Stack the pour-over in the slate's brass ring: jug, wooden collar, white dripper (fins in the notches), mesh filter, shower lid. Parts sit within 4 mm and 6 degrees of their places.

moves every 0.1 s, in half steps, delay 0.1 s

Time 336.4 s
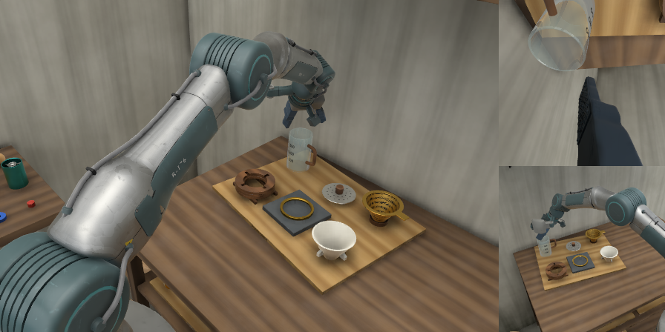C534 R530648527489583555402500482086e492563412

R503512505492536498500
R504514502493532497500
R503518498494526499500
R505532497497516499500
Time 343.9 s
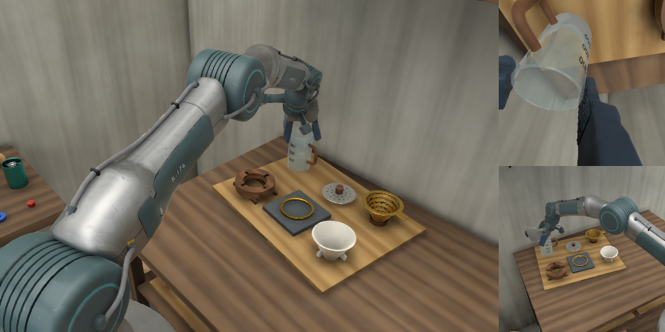C534 R531657523498590544400501493071e491565413

R489464401
R486474394
R487484391
R487488391
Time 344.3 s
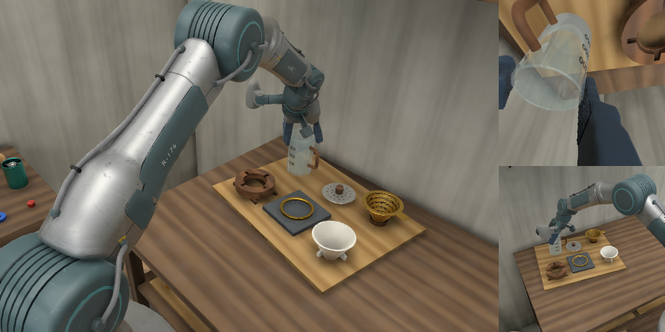C534 R529651503498590545400501493071e489543401

R487490391498502501500
R488494392
R489502401
R491508415
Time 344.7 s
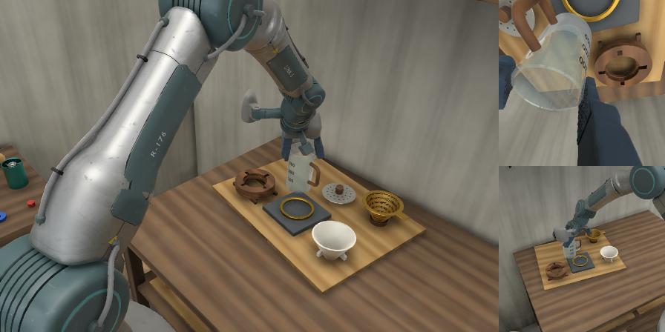C534 R527650481499590545400501494071e487530390

R492512441
R494512463
R496508483
hold
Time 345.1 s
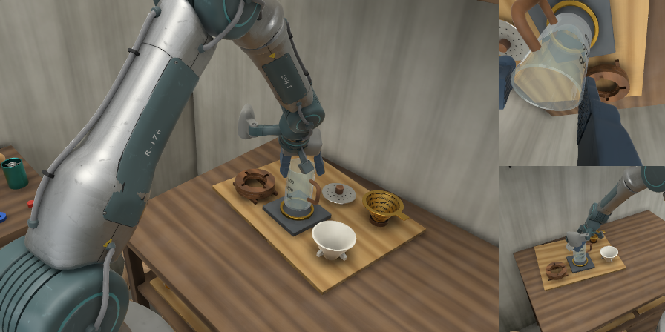C534 R526653470498590544400501494071e488528386

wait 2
R501496497
hold
R502498499
R500498500
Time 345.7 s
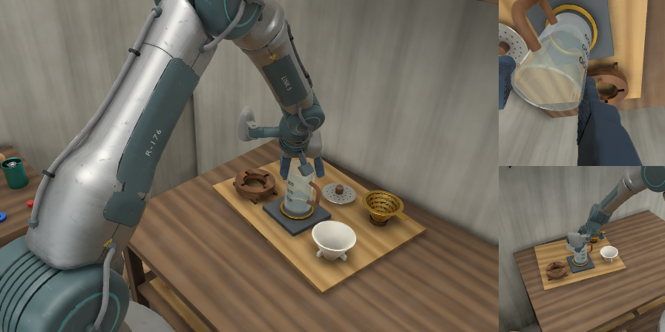C534 R526654470498590544400501494071e488528387

hold
hold
hold
R500508500
R499518503
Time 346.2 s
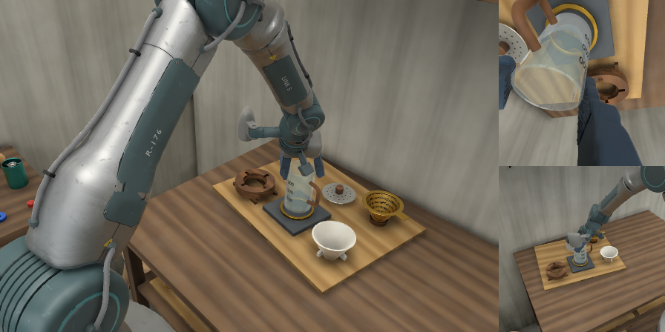C534 R526654471498590544400501494071e488528387

R498522501
R499514498
R498508497
hold
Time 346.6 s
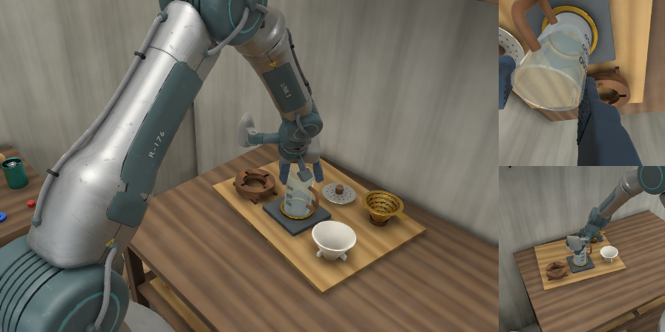C534 R526658471498590544400501494071e489531389

hold
R499500498500500500513
hold
hold
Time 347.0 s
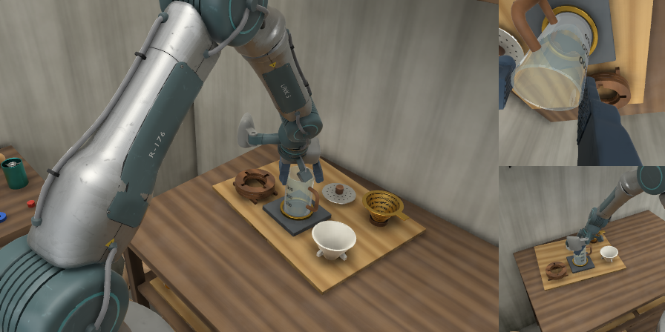C534 R526658471498590543400501494073e489531389

hold
R501496497
hold
R498486497
R495468496
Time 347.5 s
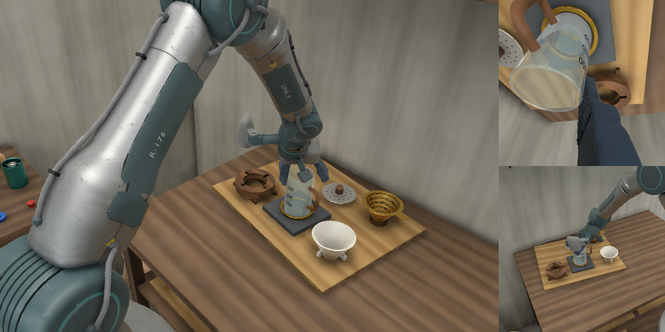C534 R526658471498590543400501494084e489530389

R493450500
R492442503498498501500
R486454522493490500500
R475480546482476498500
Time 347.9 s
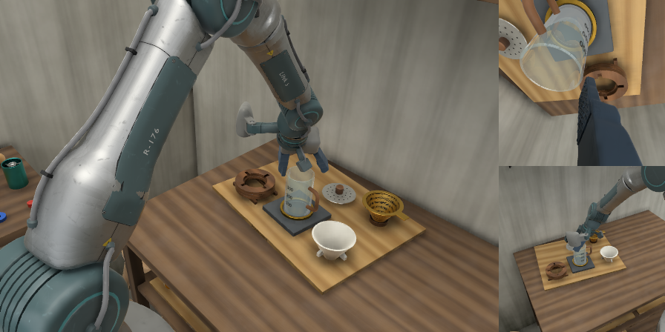C534 R524649472498590543400501493084e485526386

R467510566473462496461
R464530575467454493500
R464544575466452489500
R465556569468452485500
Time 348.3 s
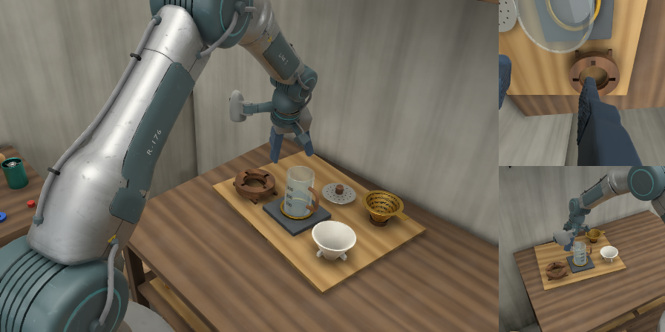C534 R517652486492597522406500465050e484541402

R473564557473456485500
R482568538478462486500
R491558523486474490500
R494542509495488496500
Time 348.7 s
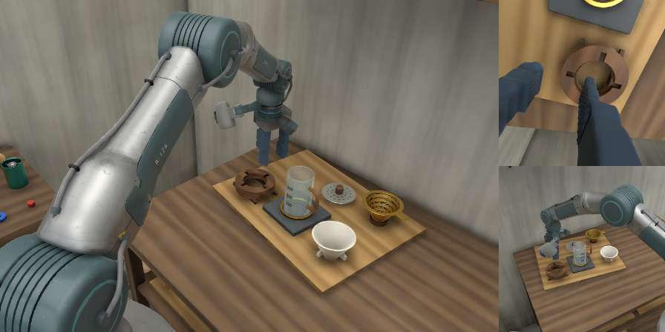C534 R512666497499600501421500439045e481562416

R498522501
hold
hold
hold
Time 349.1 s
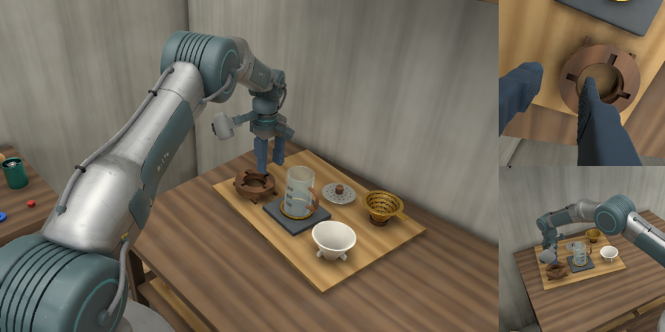C534 R512671498500600500422500437045e481565417

R498514497502500499500
R496530498504500499500
R496542498
R500538500
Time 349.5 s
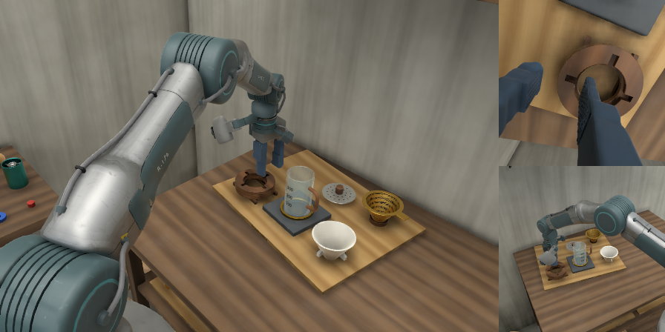C534 R511675498500600501422501437045e481567418

R502530499
R502520499
R502508499
hold
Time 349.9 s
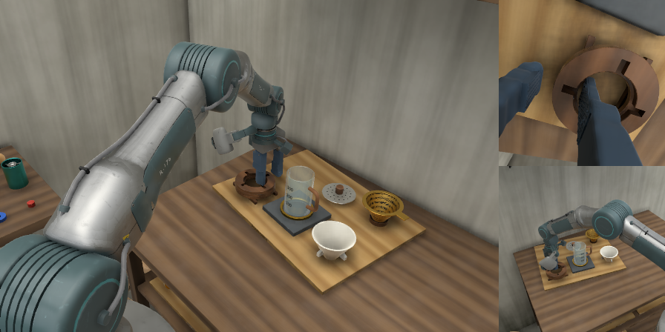C534 R512682499500600502422501437045e481571419

hold
hold
R499498496500500500460
R499498496500500500460
R499496496500500500460
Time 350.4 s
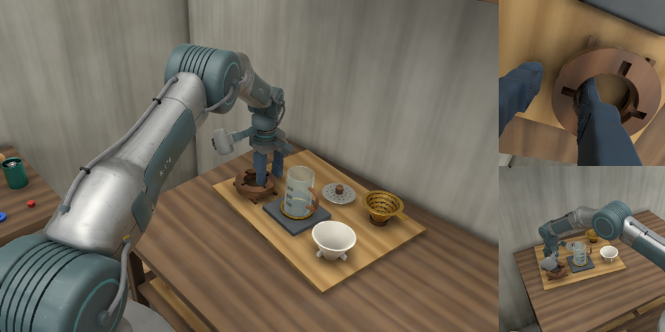C534 R512682499500600502422501437039e481571419

R501496497500500500471
hold
hold
R499486496
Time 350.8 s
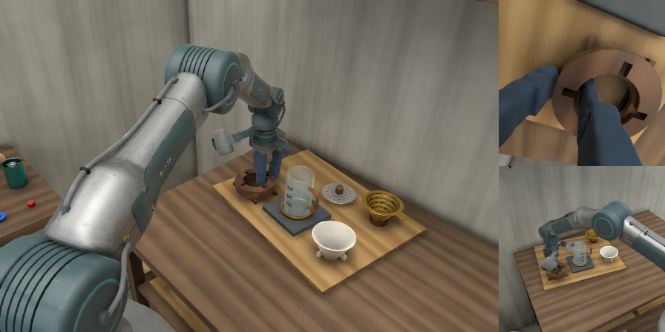C534 R512682499500600502422501437029e481571419

R499466496
R503438493
R506414491
R512404485
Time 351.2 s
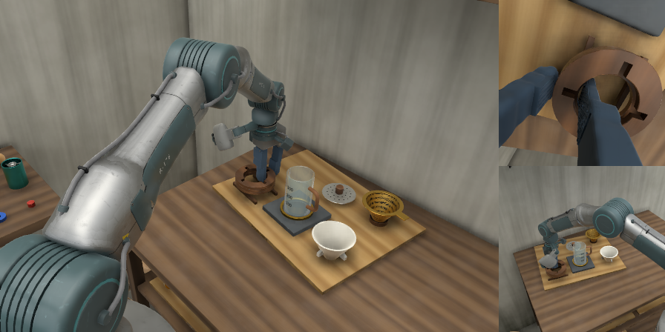C534 R512674498501600502422502437029e481563417

R517410482
R518430481
R513452484
R508472490
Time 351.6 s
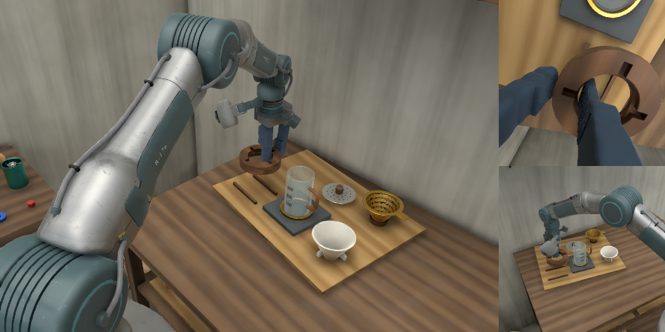C534 R516657495500600502422501437029e481555412

hold
hold
hold
hold
